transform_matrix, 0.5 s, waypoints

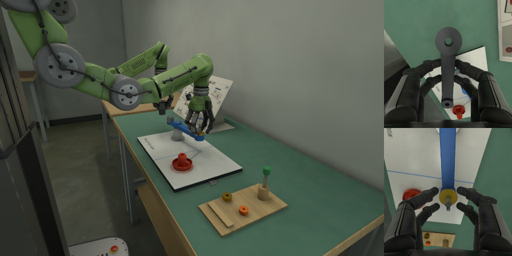R 550 -35 114, 0 0 -100, 94 34 0, 34, tips 19 -25 147, 18 25 147, -18 25 147, -18 -26 146. L 451 230 149, 0 0 -100, 98 -20 0, 19, tips 18 17 146, 18 -18 146, -18 -18 146, -18 18 146. Base. Camera 254 -807 461, 30 88 -38, 95 -32 2
right matrix: -0.338 0.941 0.000 0.550 0.941 0.338 0.003 -0.035 0.003 0.001 -1.000 0.114; gripper: 0.034; thumb: 0.019 -0.025 0.147; index: 0.018 0.025 0.147; middle: -0.018 0.025 0.147; ring: -0.018 -0.026 0.146
left matrix: 0.205 0.979 -0.001 0.451 0.979 -0.205 -0.004 0.230 -0.004 0.000 -1.000 0.149; gripper: 0.019; thumb: 0.018 0.017 0.146; index: 0.018 -0.018 0.146; middle: -0.018 -0.018 0.146; ring: -0.018 0.018 0.146
base: 0.000 0.000 0.000

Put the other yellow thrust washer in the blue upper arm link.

right matrix: -0.338 0.941 0.000 0.550 0.941 0.338 0.003 -0.036 0.003 0.001 -1.000 0.158; gripper: 0.035; ring: -0.018 -0.025 0.146
left matrix: 0.205 0.979 -0.001 0.451 0.979 -0.205 -0.005 0.229 -0.005 0.000 -1.000 0.150; gripper: 0.004; thumb: 0.018 -0.008 0.132; index: 0.018 0.018 0.125; middle: -0.018 0.018 0.125; ring: -0.018 -0.018 0.125
